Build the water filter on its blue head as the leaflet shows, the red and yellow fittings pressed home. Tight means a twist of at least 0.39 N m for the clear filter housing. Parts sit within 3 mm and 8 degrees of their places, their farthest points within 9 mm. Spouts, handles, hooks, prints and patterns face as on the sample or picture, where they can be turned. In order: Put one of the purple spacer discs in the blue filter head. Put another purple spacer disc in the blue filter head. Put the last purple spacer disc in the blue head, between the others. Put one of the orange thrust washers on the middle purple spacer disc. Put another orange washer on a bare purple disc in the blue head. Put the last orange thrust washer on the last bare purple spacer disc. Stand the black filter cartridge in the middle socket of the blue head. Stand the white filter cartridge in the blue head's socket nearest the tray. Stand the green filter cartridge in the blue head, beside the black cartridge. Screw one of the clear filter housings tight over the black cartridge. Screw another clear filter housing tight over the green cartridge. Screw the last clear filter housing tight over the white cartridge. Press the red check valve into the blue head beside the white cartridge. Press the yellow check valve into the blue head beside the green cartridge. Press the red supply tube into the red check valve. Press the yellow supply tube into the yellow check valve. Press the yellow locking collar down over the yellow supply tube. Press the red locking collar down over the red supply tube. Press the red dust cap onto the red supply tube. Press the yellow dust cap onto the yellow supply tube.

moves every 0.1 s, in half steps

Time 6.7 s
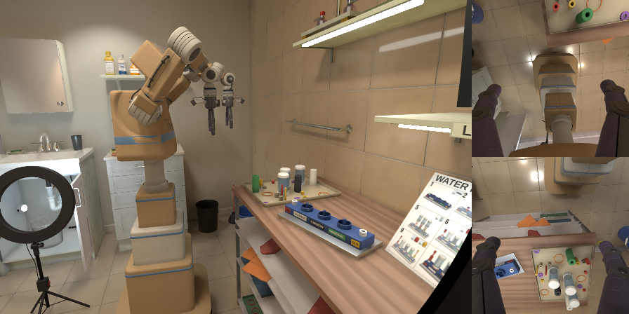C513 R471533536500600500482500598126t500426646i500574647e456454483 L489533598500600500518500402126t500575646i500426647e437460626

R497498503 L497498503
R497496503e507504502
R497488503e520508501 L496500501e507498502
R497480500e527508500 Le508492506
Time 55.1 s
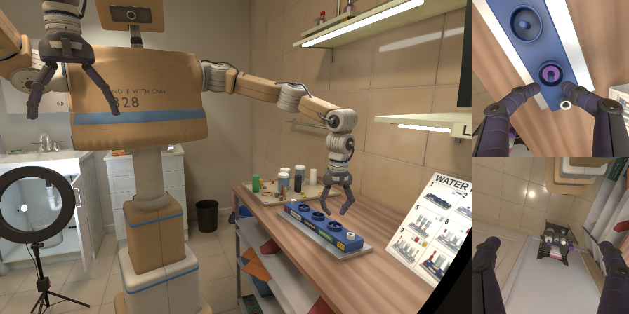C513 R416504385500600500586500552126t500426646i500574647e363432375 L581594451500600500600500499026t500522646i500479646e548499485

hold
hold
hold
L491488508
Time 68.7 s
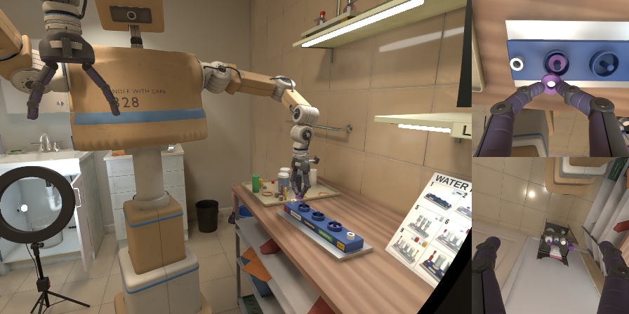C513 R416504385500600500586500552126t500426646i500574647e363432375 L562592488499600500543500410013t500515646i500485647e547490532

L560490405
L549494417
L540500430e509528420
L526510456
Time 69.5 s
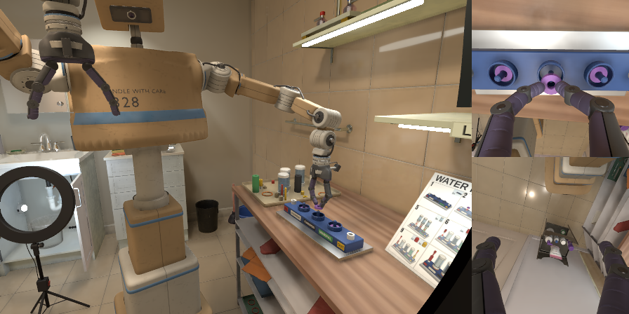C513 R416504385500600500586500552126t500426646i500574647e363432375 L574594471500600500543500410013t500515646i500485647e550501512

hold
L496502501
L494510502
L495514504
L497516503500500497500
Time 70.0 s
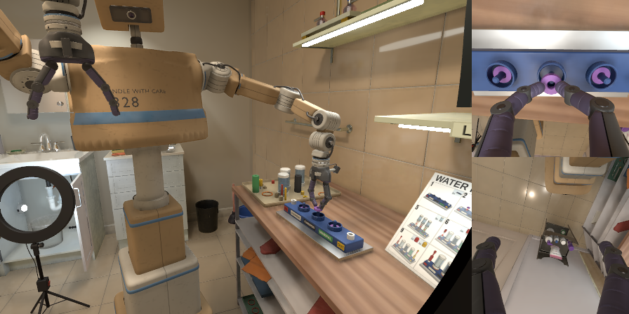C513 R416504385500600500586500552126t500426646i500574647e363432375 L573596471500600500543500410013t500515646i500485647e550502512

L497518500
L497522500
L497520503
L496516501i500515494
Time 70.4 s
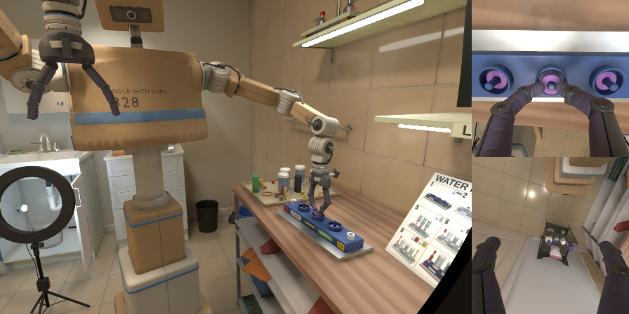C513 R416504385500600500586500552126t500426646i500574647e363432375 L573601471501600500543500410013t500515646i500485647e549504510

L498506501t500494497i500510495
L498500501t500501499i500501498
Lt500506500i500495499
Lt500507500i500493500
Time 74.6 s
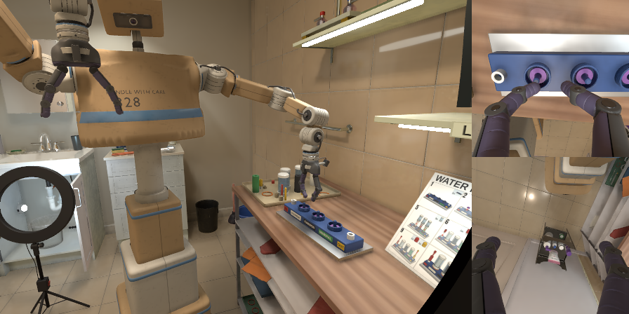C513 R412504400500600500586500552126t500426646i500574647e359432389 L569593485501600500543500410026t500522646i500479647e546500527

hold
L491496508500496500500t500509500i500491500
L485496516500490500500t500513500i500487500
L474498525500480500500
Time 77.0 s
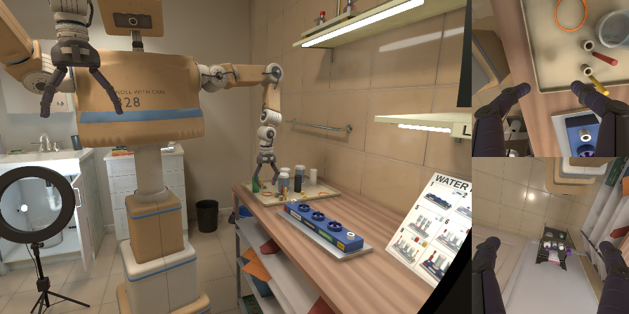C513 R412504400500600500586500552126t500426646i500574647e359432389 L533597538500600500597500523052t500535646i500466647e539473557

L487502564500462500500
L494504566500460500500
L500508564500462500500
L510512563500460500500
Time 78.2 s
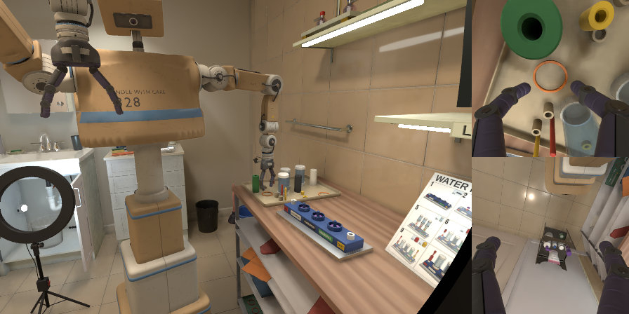C513 R412504400500600500586500552126t500426646i500574647e359432389 L537610563500600500566500575052t500535646i500466647e538483557

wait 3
L498498501
L500498500
hold
hold
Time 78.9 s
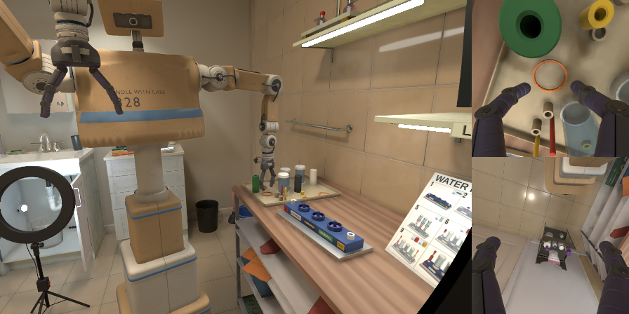C513 R412504400500600500586500552126t500426646i500574647e359432389 L537610563500600500566500575052t500535646i500466647e538483557

hold
L497506503
L496514501
L496524501
L498526501499498498500
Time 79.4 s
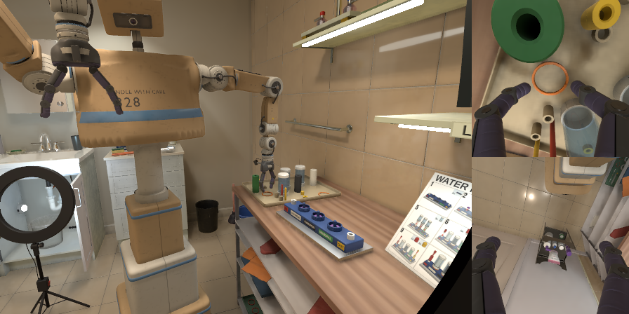C513 R412504400500600500586500552126t500426646i500574647e359432389 L537613563500600500566500575052t500535646i500466647e538486557

L497524500
L497516500500500500500
hold
L497500500
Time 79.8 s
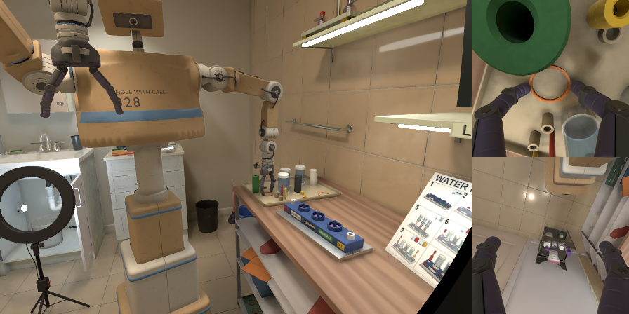C513 R412504400500600500586500552126t500426646i500574647e359432389 L537617563500600500566500575052t500535646i500466647e538491556

hold
Lt500494500i500501500
hold
hold
Lt500498499i500508499
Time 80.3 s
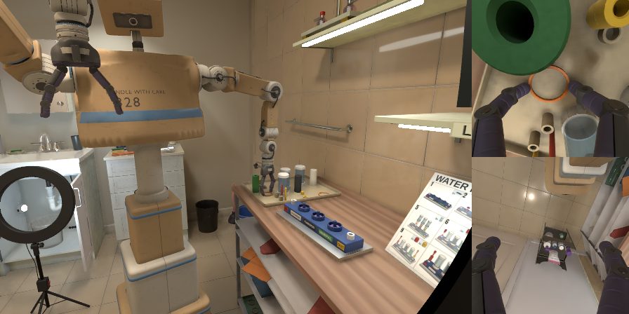C513 R412504400500600500586500552126t500426646i500574647e359432389 L537617563500600500566500575049t500531647i500466647e538491556

Lt500497499i500512498
hold
Lt500494499
Lt500493499i500509499
Lt500493498i500509498
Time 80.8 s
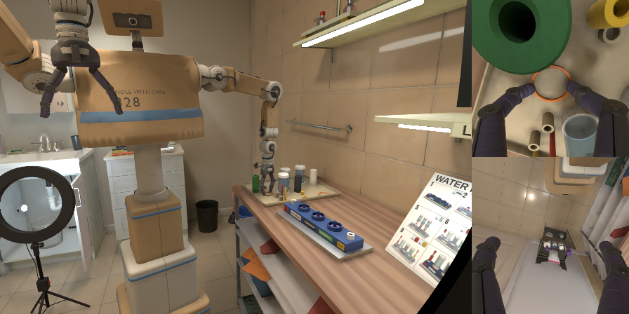C513 R412504400500600500586500552126t500426646i500574647e359432389 L537617563500600500566500575039t500528646i500473646e538490556

Lt500494499i500509498
Lt500493498i500510497
Li500512497
Lt500492498i500513497
L497498500
L497492500
L497482500
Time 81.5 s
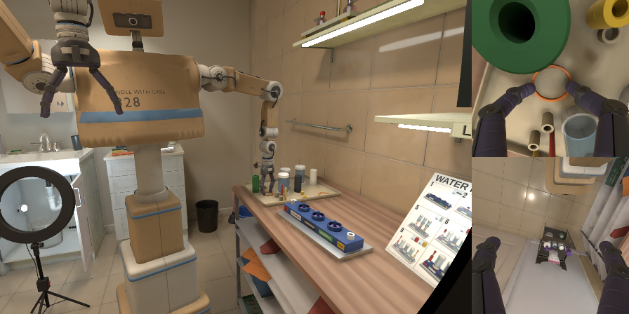C513 R412504400500600500586500552126t500426646i500574647e359432389 L537616563500600500566500575038t500528646i500473646e538490556

L497470500
L498466501t500491498i500514496
L497468500
L497476500
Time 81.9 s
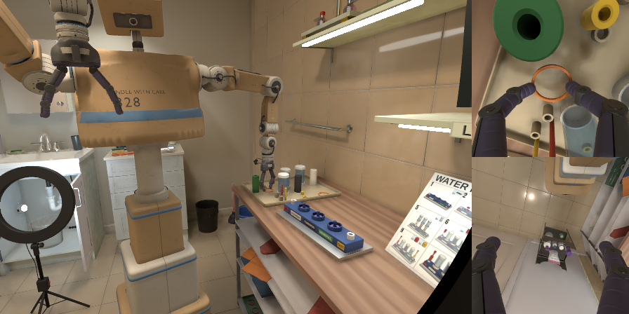C513 R412504400500600500586500552126t500426646i500574647e359432389 L537611563500600500566500575038t500528646i500473646e538484557

hold
hold
L498498501
hold
L494492500
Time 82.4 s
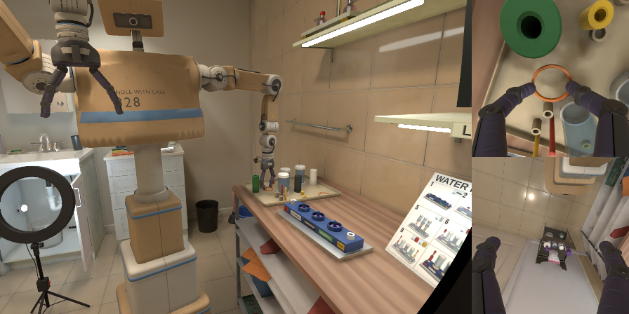C513 R412504400500600500586500552126t500426646i500574647e359432389 L537609563500600500566500575038t500528646i500473646e538483557

L490482495
L482472479
L470468454
L468468427
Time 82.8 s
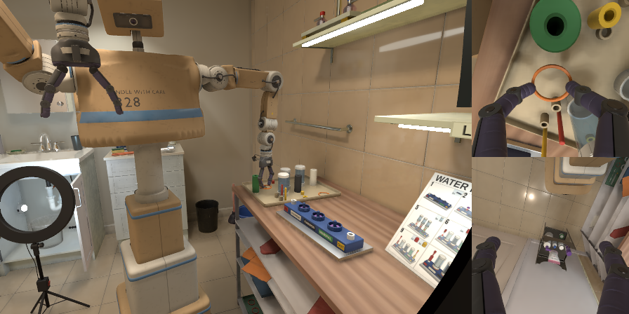C513 R412504400500600500586500552126t500426646i500574647e359432389 L534605559500600500566500575038t500528646i500473646e538479557

L479472409
L495476398500498500500
L511480394
L524482397
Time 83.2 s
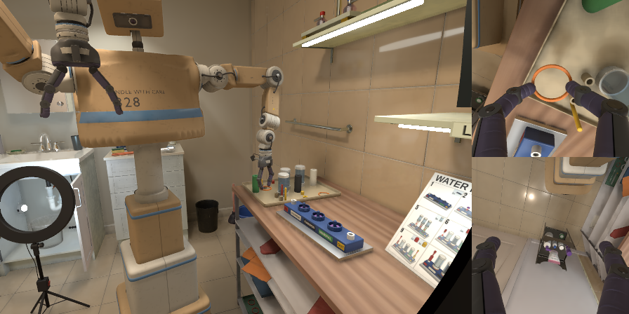C513 R412504400500600500586500552126t500426646i500574647e359432389 L533601539500600500565500576038t500528646i500473646e539477556

L532482397
L540482403
L544482405
L547482405500498500500
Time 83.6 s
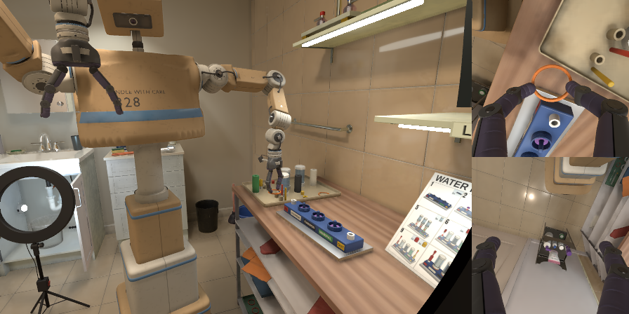C513 R412504400500600500586500552126t500426646i500574647e359432389 L541598518500600500565500576038t500528646i500473646e541484553

L549482407
L553482408e516548446
L556482409
L558480412
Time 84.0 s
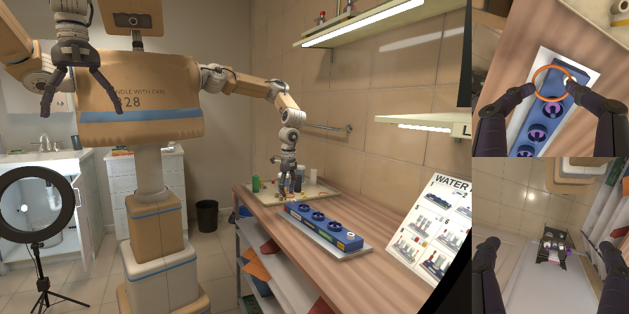C513 R412504400500600500586500552126t500426646i500574647e359432389 L553594499500600499565501576038t500528646i500473646e544493543

L557482413
L558482414
L559486416500498500500
L558490420
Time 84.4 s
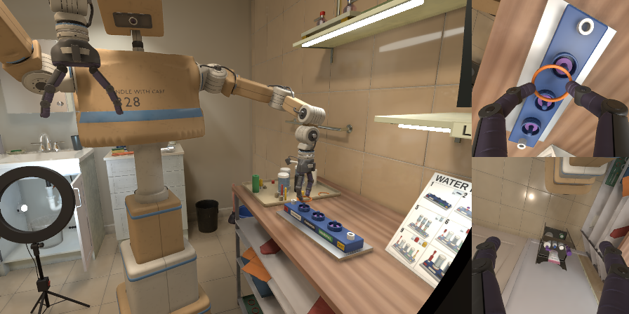C513 R412504400500600500586500552126t500426646i500574647e359432389 L565592481499600499564501576038t500528646i500473646e546500526

L551498431500498497500
L537506451
L519514476
L506514495
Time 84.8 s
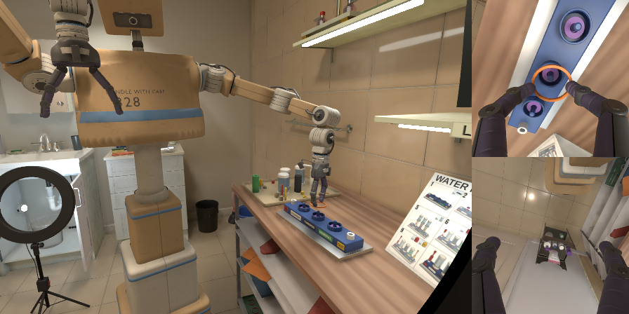C513 R412504399500600500586500552126t500426646i500574647e359432389 L573593470499600500564501577038t500528646i500473646e545502510

hold
hold
hold
hold
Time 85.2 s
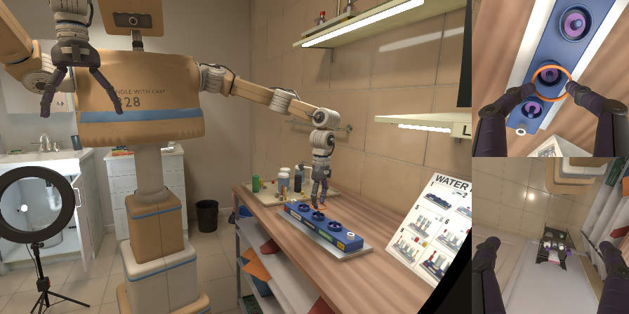C513 R412504400500600500586500552126t500426646i500574647e359432389 L574594470500600500564500577038t500528646i500473646e545503510

L495502497
L493508495
L493510498
L494510500
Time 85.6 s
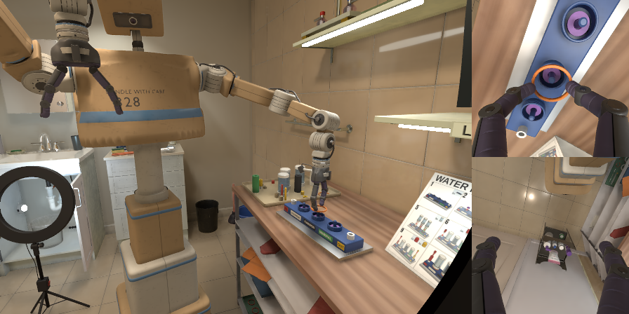C513 R412504400500600500586500552126t500426646i500574647e359432389 L573596470500600500564500577038t500528646i500473646e544504509

hold
hold
L497496503
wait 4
L494496502
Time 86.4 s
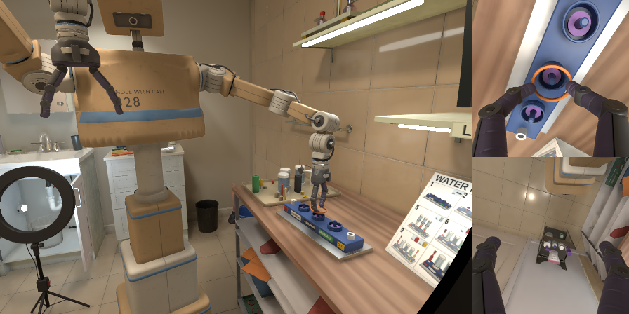C513 R412504400500600500586500552126t500426646i500574647e359432389 L573597470500600500564500577038t500528646i500473646e544504508

hold
hold
hold
L498500501
L498508501
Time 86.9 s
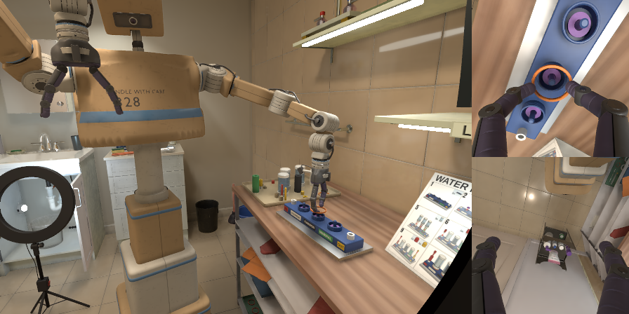C513 R412504400500600500586500552126t500426646i500574647e359432389 L573597470500600500564500577038t500528646i500473646e544505509

L498516501
L496520501
L496516501
L496512501
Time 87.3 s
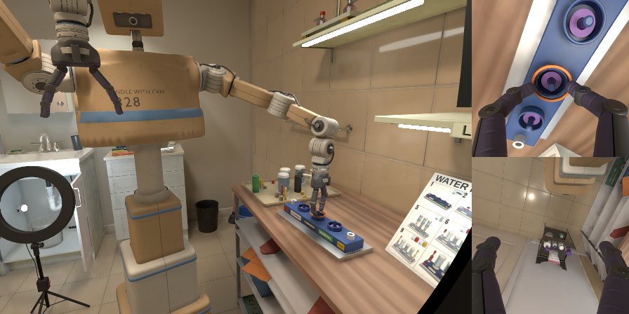C513 R412504400500600500586500552126t500426646i500574647e359432389 L573602470500600500564500577038t500528646i500473646e543507507

Lt500495499i500508498
L496500501t500504500i500498500
Lt500509500i500490500
Lt500511500i500489500
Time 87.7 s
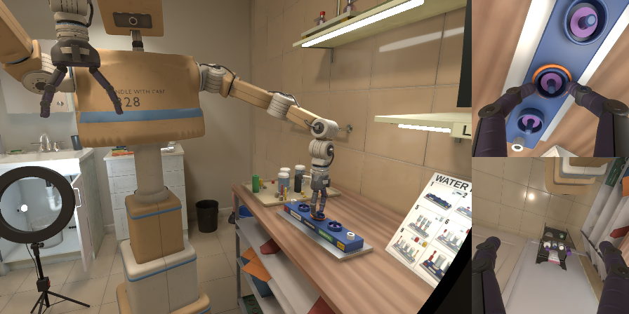C513 R412504400500600500586500552126t500426646i500574647e359432389 L573603470500600500564500577043t500531646i500472646e543507506

hold
Lt500503500
hold
hold
hold
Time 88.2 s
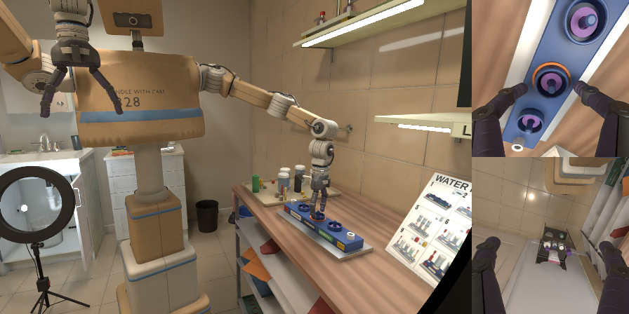C513 R412504400500600500586500552126t500426646i500574647e359432389 L573603470500600500564500577059t500538646i500462646e543507506

L496490501
L496482501
L497470500
L497462503
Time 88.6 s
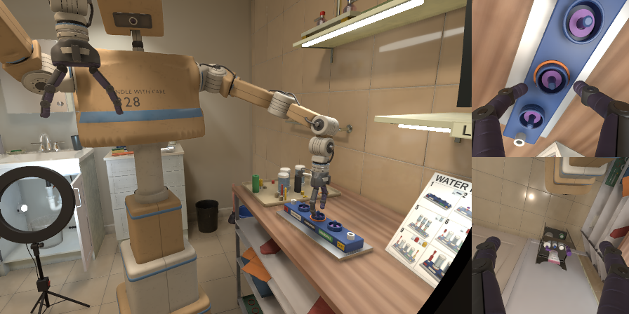C513 R412504400500600500586500552126t500426646i500574647e359432389 L573599470500600499564500577059t500538646i500462646e543506507

L497464503
L496474501
L496486501
hold
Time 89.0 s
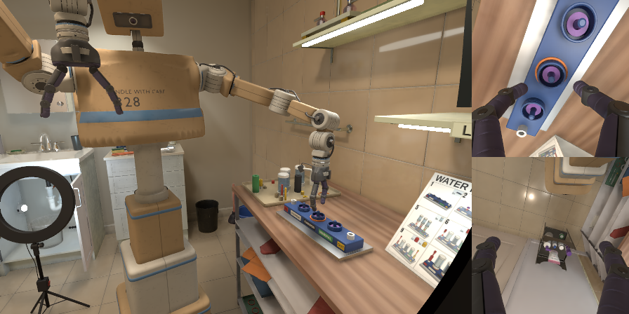C513 R412504400500600500586500552126t500426646i500574647e359432389 L573595470500600500564500577059t500538646i500462646e545504509

hold
hold
B501504500
B504516500
B507532501
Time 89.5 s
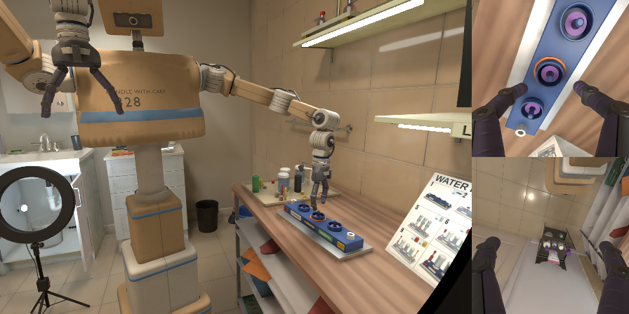C513 R413504400500600500586500552126t500426646i500574647e361432390 L575595470501600500564500577059t500538646i500462646e547504510

B510544501
B512551501
B513550501
B510542501
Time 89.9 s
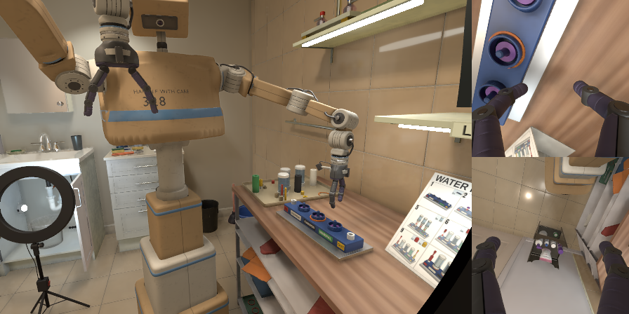C513 R434504407499600500585500552126t500426646i500574647e380432396 L595596477500600500563500577059t500538646i500462646e565504516

B507529500
L487490498502500499500
hold
hold
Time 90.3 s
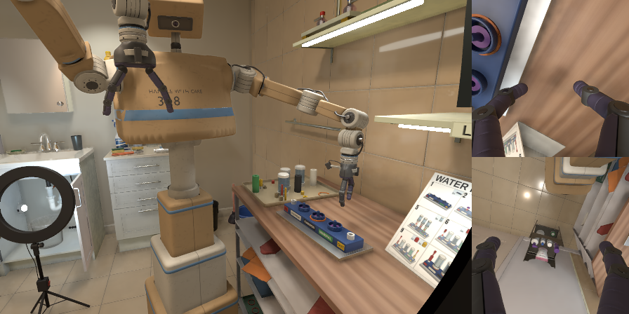C513 R440504409500600500586500552126t500426646i500574647e385433398 L602595479500600500564500577059t500538646i500462646e573504519

hold
hold
hold
hold
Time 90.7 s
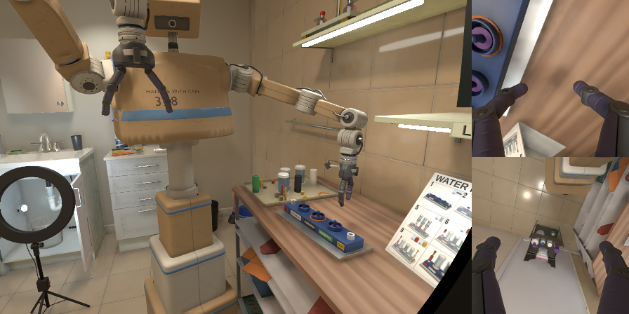C513 R441504409500600500586500552126t500426646i500574647e387432398 L602596479500600500564500577059t500538646i500462646e572504518

hold
L493494501
hold
Lt500498500i500502500
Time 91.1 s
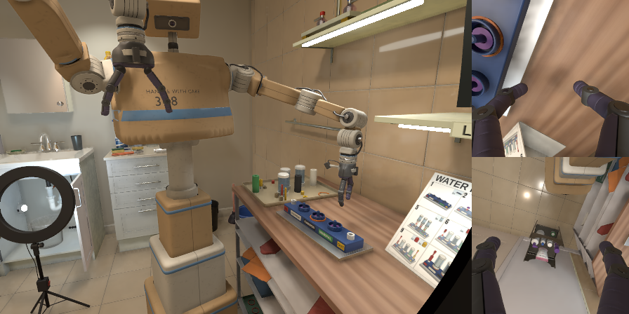C513 R440504409500600500586500552126t500426646i500574647e387432398 L601595479500600500563500577059t500538646i500462646e573504518

L498498510t500497500i500504500
L499498523500502500500t500499500i500501500
L501500547500506500500t500497500i500504500
L502504572500510500500t500499500i500501500
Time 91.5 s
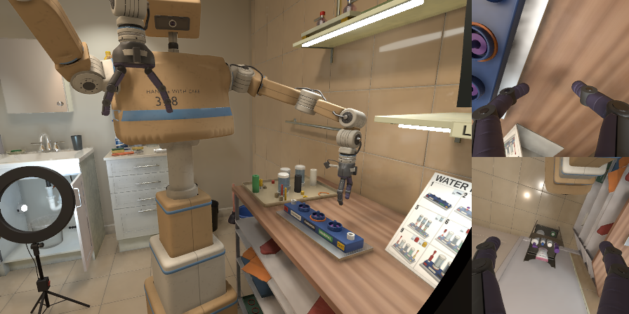C513 R440504409500600500586500552126t500426646i500574647e387432398 L602596484500600500565500576055t500536646i500465646e573503522

L505508594500510500500t500497500i500505500
L507508608500512500500t500500501i500500501
L508508612500514500500i500499500
L506508609500514500500t500501500i500498500
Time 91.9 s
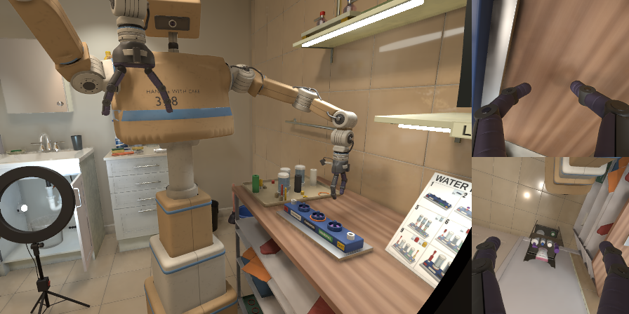C513 R440504409500600500586500552126t500426646i500574647e387432398 L604598504500600500571500570052t500535646i500466647e573501539

L507510611500512500500
L507510611500512500500
L507510614500514500500
L507510611499514498500
